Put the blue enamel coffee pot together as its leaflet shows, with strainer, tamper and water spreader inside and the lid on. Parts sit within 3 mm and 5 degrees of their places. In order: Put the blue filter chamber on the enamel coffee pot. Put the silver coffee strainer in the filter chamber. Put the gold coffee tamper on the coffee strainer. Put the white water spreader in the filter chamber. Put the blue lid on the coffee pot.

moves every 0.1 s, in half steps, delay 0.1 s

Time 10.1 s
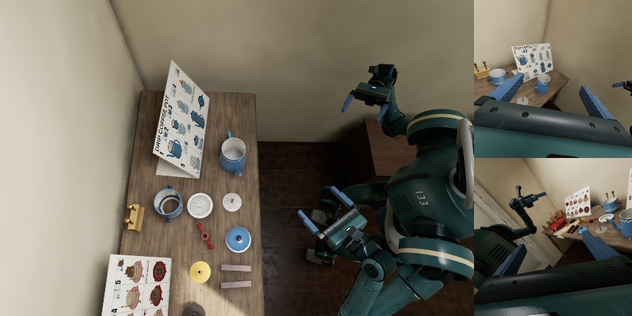C568 R622723378444507417424536554110e691779401 L566700298447528580583496556110e594746209

hold
B503499503
B512496509
B525493518
B538490528
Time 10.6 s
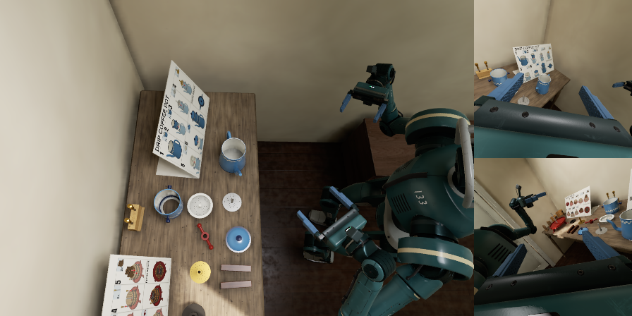C568 R617722379446507416423535552110e685779404 L563700297445528579581496558110e592746210

B549488536
B557486542
B562484545
B564484547
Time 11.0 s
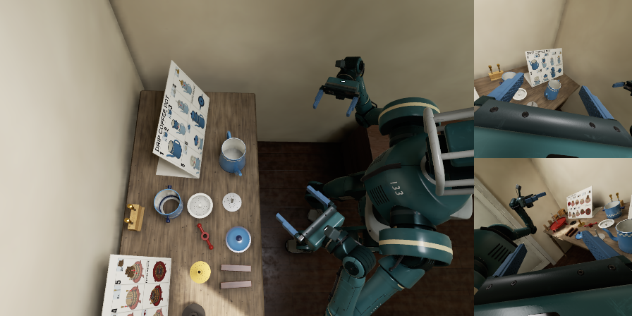C568 R588722384456507410417536543110e654779416 L544700296437528572574496567110e584746212

B564484547
B560485545
B555486541
B546489534
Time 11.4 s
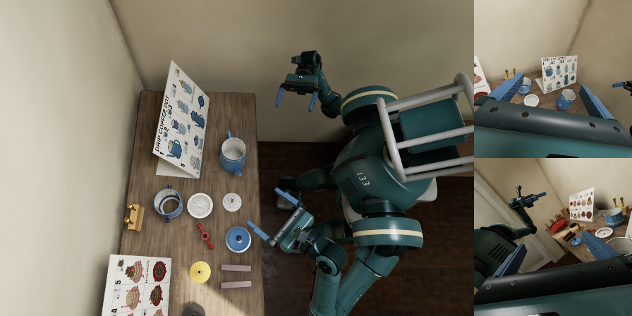C568 R556723385469507405412536532110e617779425 L523701292428528563565495576110e574746214

B534491526
B523494518
B510497508
hold
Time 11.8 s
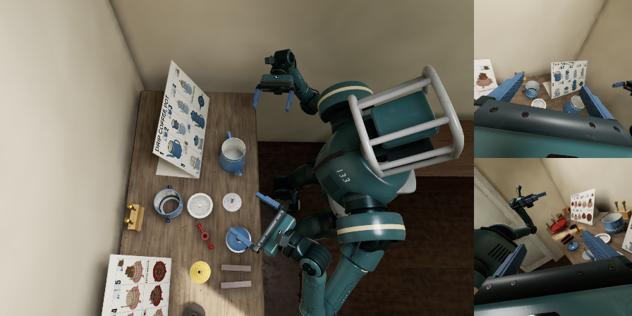C568 R542723384474507404411536527110e602779427 L514701289424528559560495580110e570746214

hold
hold
hold
hold
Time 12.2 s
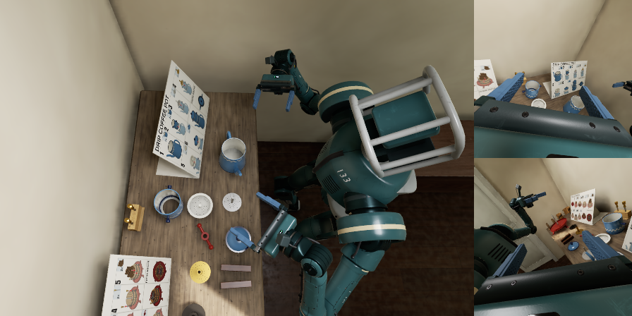C568 R543723384474507404411536527110e601779427 L515701289424528559560495580110e570746214

hold
L482522507496502496494
L459546516493502493484
L441566523490504487500
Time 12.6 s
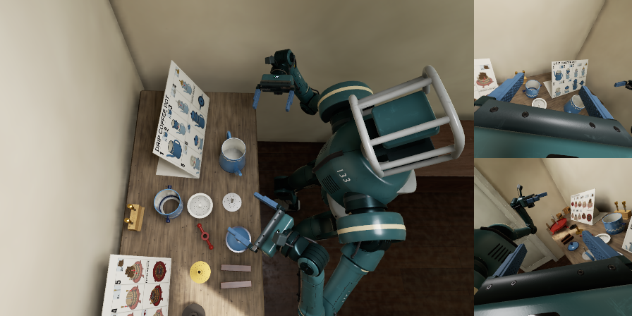C568 R543722384474507404411536527110e601779427 L511705291426532559561496579100e569747216

L435574526489504486484
L431580527487504487500
L429582529486504486489
L429582526486506486500
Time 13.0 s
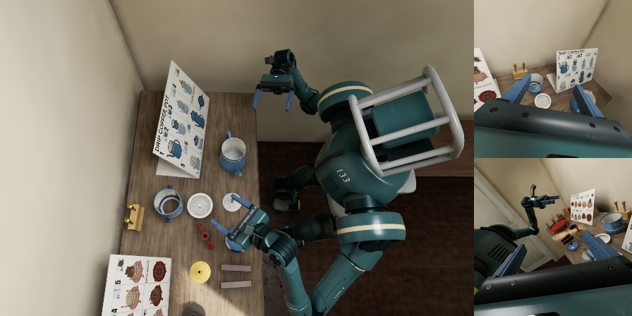C568 R543723384474507404411536527110e601779427 L498719296430542558563497578080e566750220

L429580526486506486489
L429580526487504487500
L428580527486504486489
L428582527486504486500
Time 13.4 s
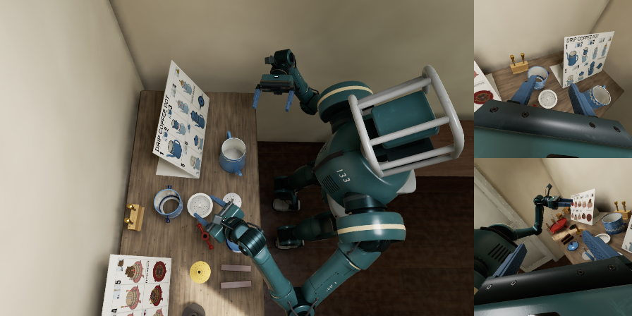C568 R543723384473507404411536527110e601779427 L482738302439557555566498575056e558752229

L428580527486504486490
L429582526486504489500
L431580525486504489491
L431582525487504487500
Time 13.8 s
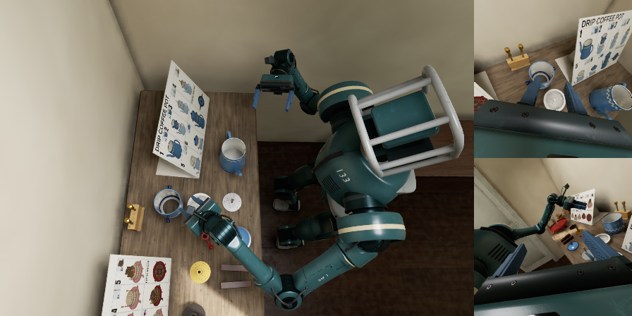C568 R543723384473507404411536527110e601779427 L469753307445566551568499574041e552752236

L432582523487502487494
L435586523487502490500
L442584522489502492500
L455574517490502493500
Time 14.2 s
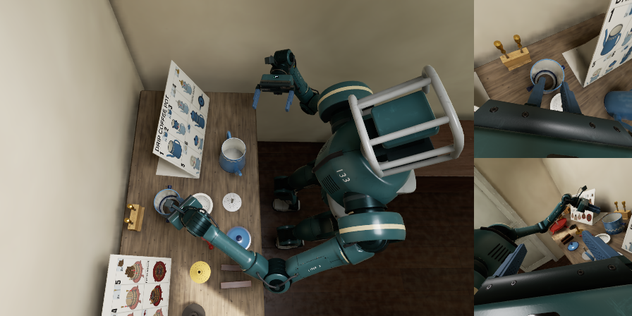C568 R543723384473507404411536527110e601779427 L453773312454576545570499572031e543750252

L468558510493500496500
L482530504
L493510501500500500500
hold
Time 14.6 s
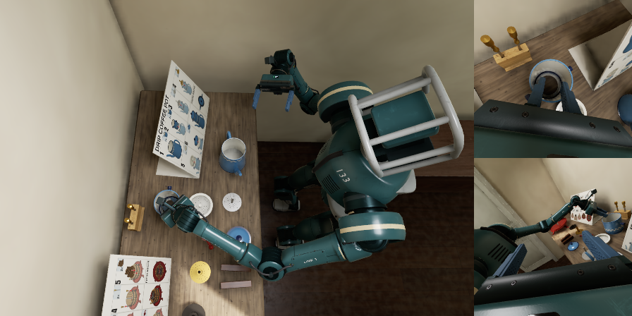C568 R543723384474507404411536527110e601779427 L449781313456579543570500571031e541749257

hold
hold
L483504486
L463510472
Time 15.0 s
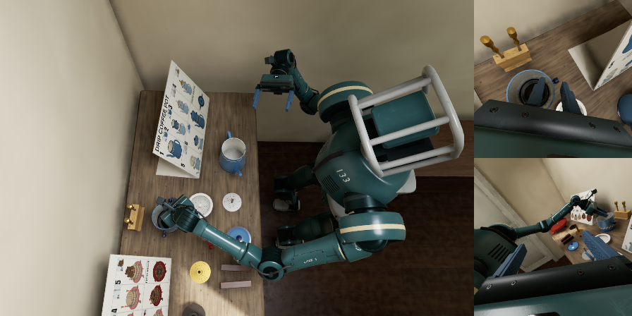C568 R543723384474507404411536527110e601779427 L449781313456578543570500571031e541749257

L445512462
L442516459
L453528468
L470540479
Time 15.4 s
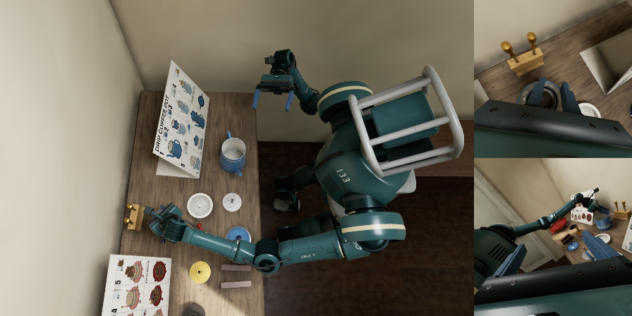C568 R543723384473507404411536527110e601779427 L437785305456578544570500571031e535740265

L487546490
L496542496
L504544496
hold
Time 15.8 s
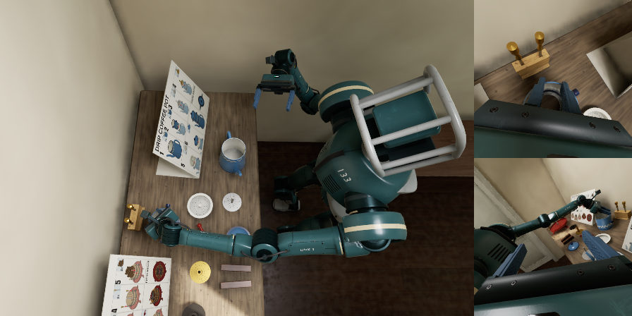C568 R543722384473507404411535527110e601779427 L435789304454577544570502571031e534737270

hold
hold
hold
hold
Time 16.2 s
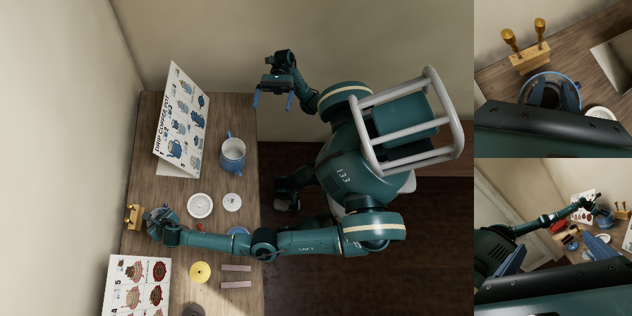C568 R543722384474507404411536527110e601779427 L436793304456578543570500571031e534738271

hold
hold
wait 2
L499480493
L497460486
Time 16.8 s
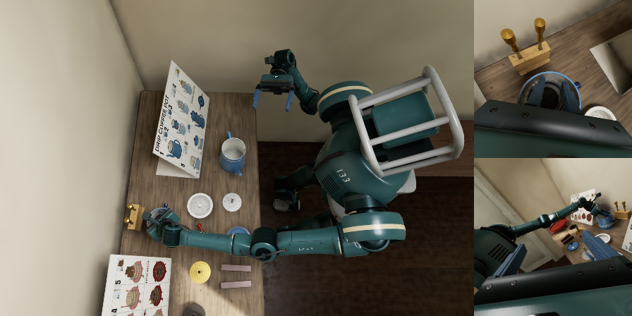C568 R543723384474507404411536527110e601779427 L436793304456579543570500571031e534738270

L508452474
L525458472
L538476470e529544433
L537492480
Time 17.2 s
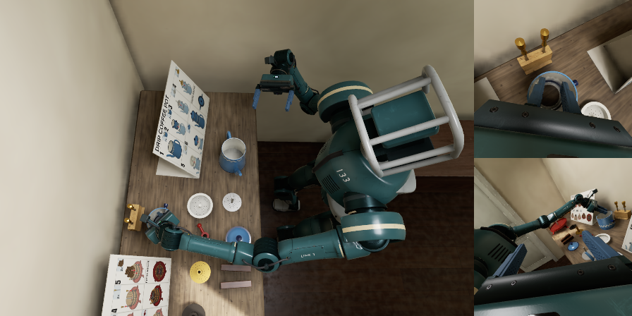C568 R543723384474507404411536527110e601779427 L439783299456578543570500571031e538743258

L524502490
hold
hold
hold
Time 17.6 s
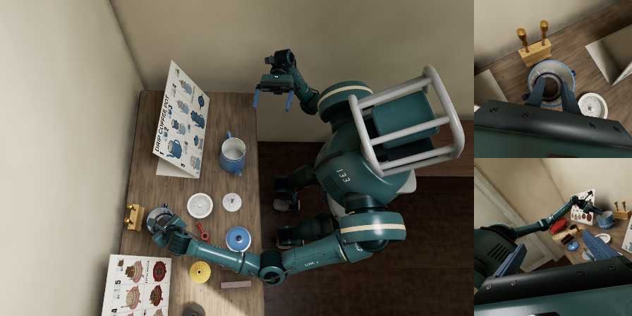C568 R543723384474507404411536527110e601779427 L443783296456578543570500571031e540746255

hold
L486500489500490500500
L473502476500478500500
L464504468500472500500
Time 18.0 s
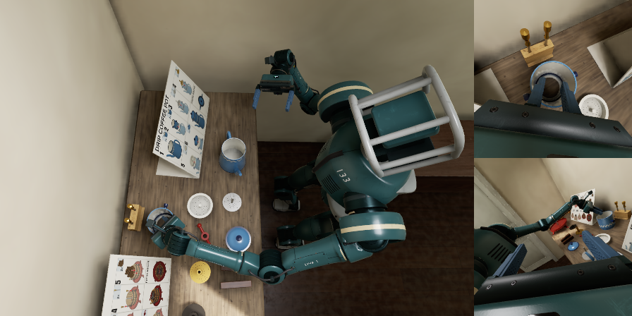C568 R543723384474507404411536527110e601779427 L440783294453578540565500576031e539745255

L462508465500470500500
L469520472500474500500
L479536482499482501500
L489544489
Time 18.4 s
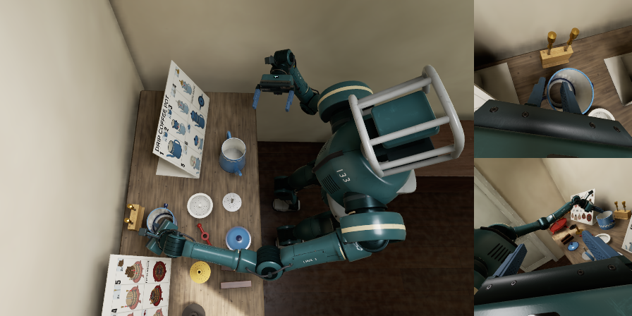C568 R543723384474507404411536527110e601779427 L434788288446578531550500587031e538743259

L496540496500496500500
L500524500
L500508500500500500500
hold
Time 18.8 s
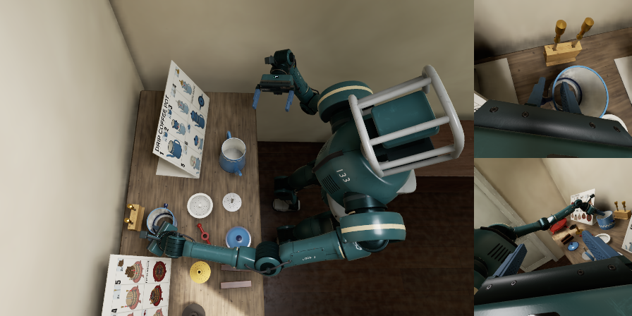C568 R543723384474507404411536527110e601779427 L433793288446578530549500587031e537744261

L500500500
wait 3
L500500500500500500469
hold
hold
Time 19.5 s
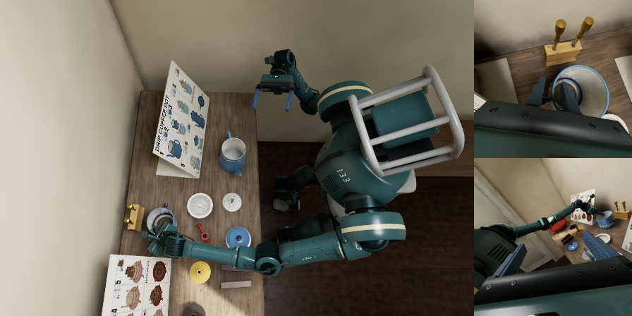C568 R543723384474507404411536527110e601779427 L433793288446578530549500587021e537744261

hold
hold
hold
hold
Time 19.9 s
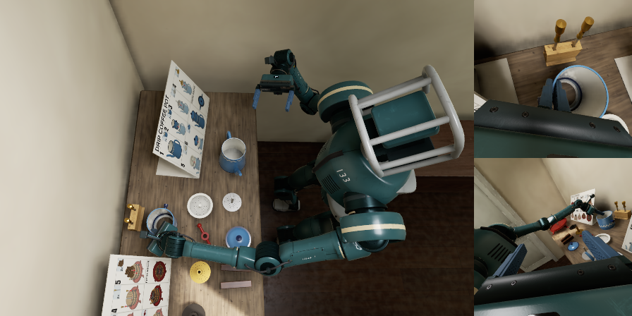C568 R543723384474507404411536527110e601779427 L433793288446578530549500587005e537744261

hold
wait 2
R485510516507506501500 L500468500
R469518531514514500500 L500436500
R461524543518520498500 L499402501
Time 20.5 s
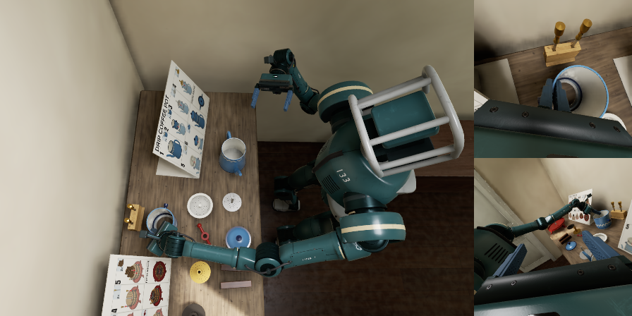C568 R539724387469511406412534533110e601778429 L433787288446578530549500587005e537743259

R456526547520520500500 L503392506
R455528548521522498500 L504384507
R454526550521522498500 L506386511
R454526550521522496500 L507388516500498500500e487462499
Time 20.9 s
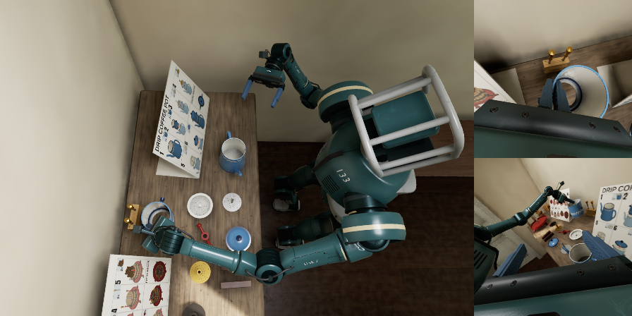C568 R531729395457523413418530548110e601776433 L434767289446578530549500587005e536738255

R454528550521524496500 L510386521
R455528551523524494500 L513388530
R455528551521524493500 L517390534500498500500
R454528553520524491500 L524398547
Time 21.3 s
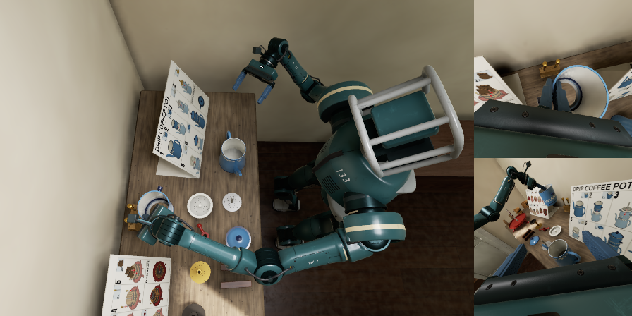C568 R520736407444539427429523567110e601770440 L437741295445579529548501588005e533726256

R454528553520526491500 L530410558500496500500
R455528554521526490500 L537426573501496499500
R457528553520526489500 L543446582501494499500
R455528554518526487500e487476521 L547470592501494501500e495502537
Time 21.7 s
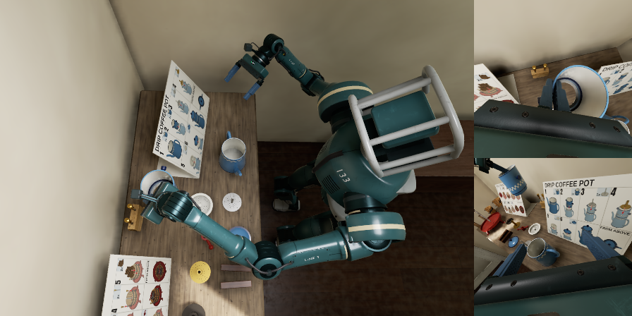C568 R510742418435553445444516581110e600765445 L444726309445579527545500589005e531720261

R455528554518528487500 L552490599501494501500e496514541
R457528555518528484500 L554508599501496499500
R457528555517528483500 L557514596501494499500
R457526555517528483500 L559520594500494500500
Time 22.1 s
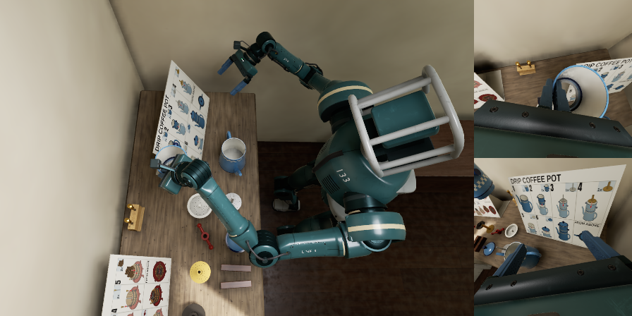C568 R501748429433566466463510592110e596759450 L455726329443578525541500591005e530723269

R458526554517528483500 L560522593500494500500
R457526555515530482500 L563522590501494499500
R458528554513530482500 L567522586501492499500
R462526550511528483500e458474506 L573524583501492499500e505504544
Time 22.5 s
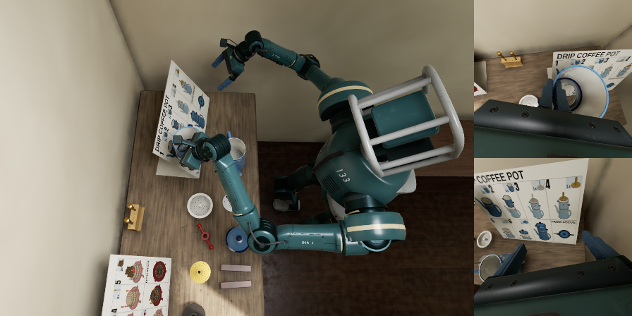C568 R493753439437576485481504598110e592752454 L466730346442578523537500593005e531725276

R469520543508524486500 L576526580501492499500e502492538
R482512527504514490500 L578526577500492500500e502482535
R494504509 L580526570500492500500e502476535
L585528567501492499500e502468538
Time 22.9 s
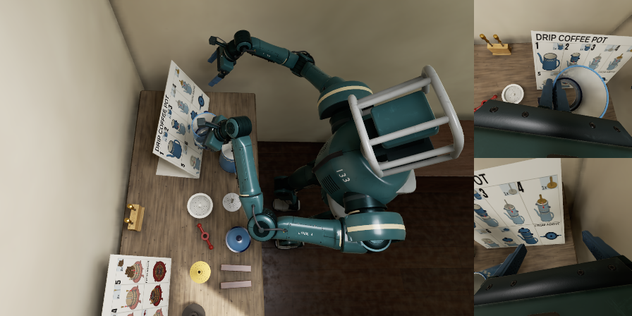C568 R487756447443582497495500600110e584748454 L484737365440578519530500595005e531723287

L587530563501490499500e505468541
L591530559501490499500e506460542
L594530553501490499500e510462549
L596532547500490500500e514468551
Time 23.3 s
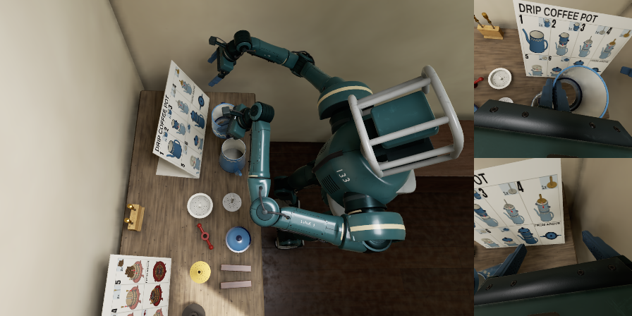C568 R487756447443582497495500600110e584748454 L503744377440578514523500597005e533716296

L592534540500490500500e519488555
L574536531501490499500e519500549
L551536522501490499500e514490537
L524522510e507484518
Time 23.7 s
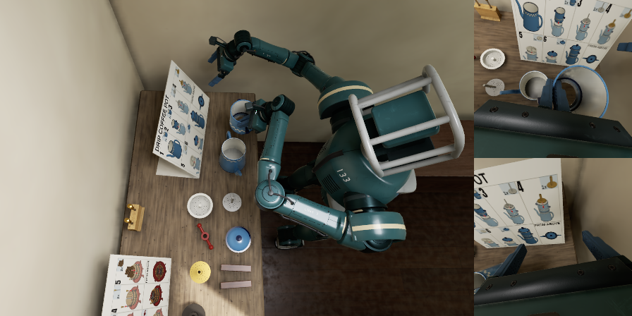C568 R487756447443582497495500600110e584748454 L518751384439578510516500599005e536713306

hold
L500498500
hold
hold
hold
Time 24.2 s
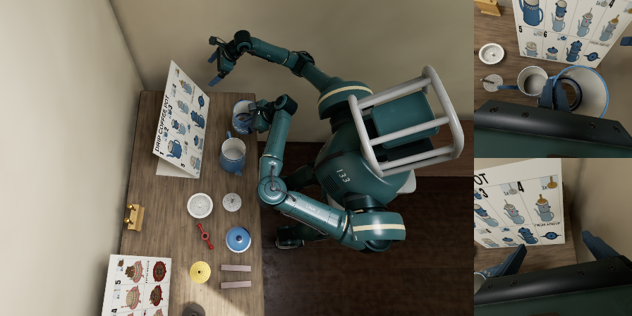C568 R487756447443582497495500600110e584748454 L519752385439578510515500599005e536712306

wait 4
L491500480496500501500
L481500459490500501500
R501500499 L471502444487500502500
L471502438487500502500
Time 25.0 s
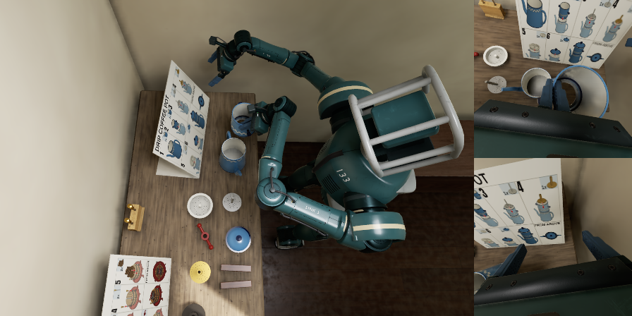C568 R487756447443582497495500600110e584748454 L517753379438578506516505599005e534711302

L470502437487500502500
L471504438487500502500
L474508446487500502500
L483510461490500501500
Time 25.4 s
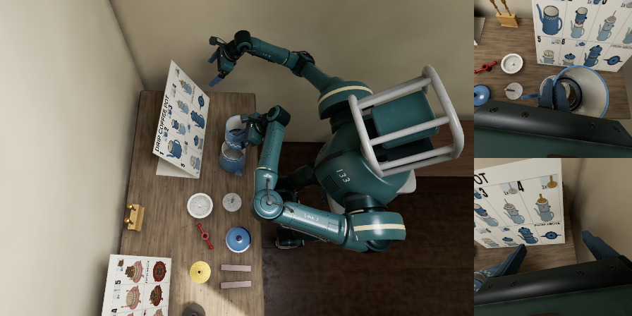C568 R487756446443582497495500600110e585748454 L510754366437578499516514598005e532710293

L490506479
hold
hold
hold
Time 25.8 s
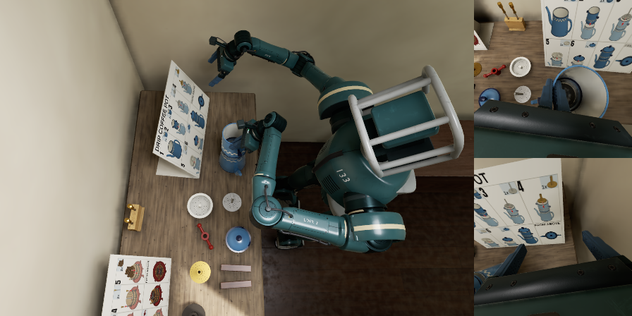C568 R487756446443582497495500600110e585748454 L509755363437578496516518597005e531710291

L501502501
L500506500
L501508501
L500508503
L500506506
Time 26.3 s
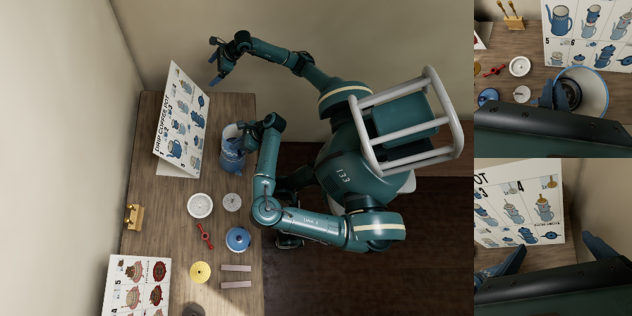C568 R487756446443582497495500600110e585748454 L509757363437578496515518597005e531711291

L501502507
L504498510
L503498511
L501502507
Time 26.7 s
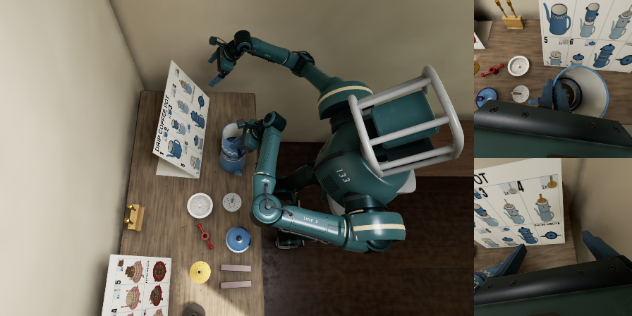C568 R487756446443582497495500600110e584748454 L509757364437577496515518597005e532711293

L500506503503500500500
L501508499506500500500
L500510497508500497500
L501510496508500497500
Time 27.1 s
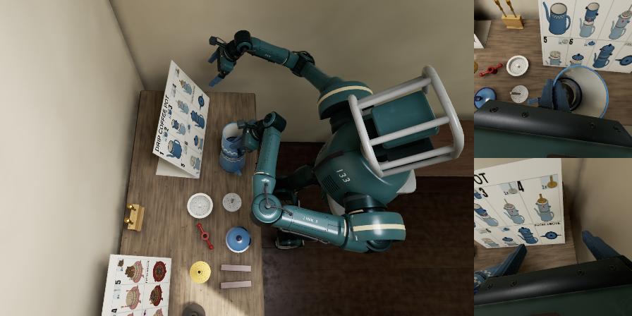C568 R487756446443582497495500600110e585748454 L509759364437578497515516598005e531712292

L501508496510500499500
L501506496510500499500
L500508494510500499500
L500508494510500499500
